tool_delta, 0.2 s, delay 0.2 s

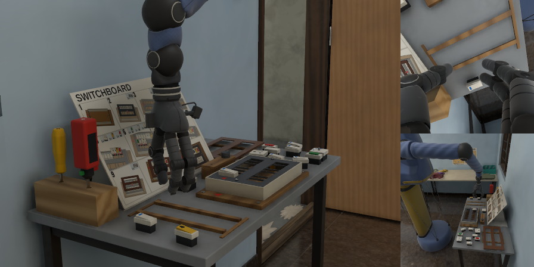R -71 375 1139, 2 100 -3, 51 -4 -86, 53, tips 0 -39 176, 15 37 178, -15 37 178. Camera 467, 0 23 97, 100 2 0

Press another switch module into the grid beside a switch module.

R433523512503500453501t500500500i500500500m500501500
